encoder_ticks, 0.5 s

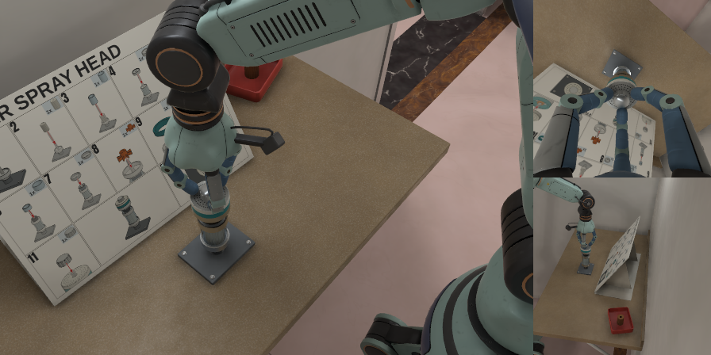R joints -16 4 106 -3 60 -61, 396 108 170, 0 0 -100, 20 98 0, 30, tips 0 -23 147, 20 11 146, -20 11 147. Torso joints 214. Base. Camera 105 475 790, 29 -54 -79, -88 -48 0
1870,2094,3257,2009,2728,1352,30,0,-23,147,20,11,146,-20,11,147,214,0,0,2048

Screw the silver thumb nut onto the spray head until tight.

1872,2095,3256,2015,2729,571,30,0,-23,147,20,11,146,-19,11,147,214,0,0,2048
